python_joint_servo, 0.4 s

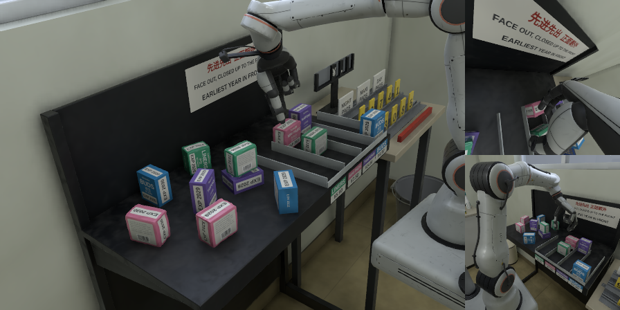R joints -24 6 95 -59 95 38, 545 109 144, -28 -5 -96, 72 -67 -18, 66, tips 21 23 177, 34 110 178, 9 110 178, -14 57 93, -31 55 84. Torso joints 447. Base. Camera -262 942 651, 68 -55 -48, -66 -75 -8
arm.servo_j([-0.411, 0.111, 1.657, -1.022, 1.661, 0.669])
arm.gripper.move(0.066)
arm.move_thumb(0.021, 0.023, 0.177)
arm.move_index(0.034, 0.110, 0.178)
arm.move_middle(0.009, 0.110, 0.178)
arm.move_ring(-0.014, 0.057, 0.093)
arm.move_little(-0.031, 0.055, 0.084)
torso.move(0.447)
base.move(0.000, 0.000, 0.000)

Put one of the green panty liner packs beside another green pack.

arm.servo_j([-0.340, 0.232, 1.447, -0.848, 1.950, 0.899])
arm.move_index(0.034, 0.109, 0.178)
arm.move_little(-0.030, 0.055, 0.084)
